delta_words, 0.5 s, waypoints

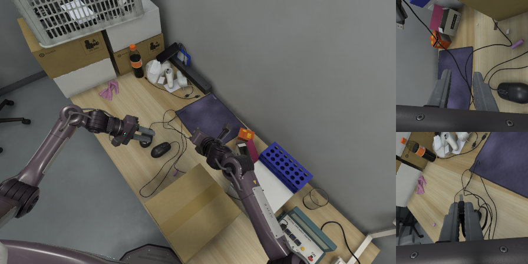R 24 768 465, -29 59 75, 79 59 -16, 7. L -168 810 472, 80 60 9, -54 77 -34, 28. Base. Camera 1080, 3 85 52, 100 -3 0

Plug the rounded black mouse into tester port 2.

R right 109 up 144 near 93 ccw 5 tipright 9 close 7 L away 1 tipaway 0 B500500500
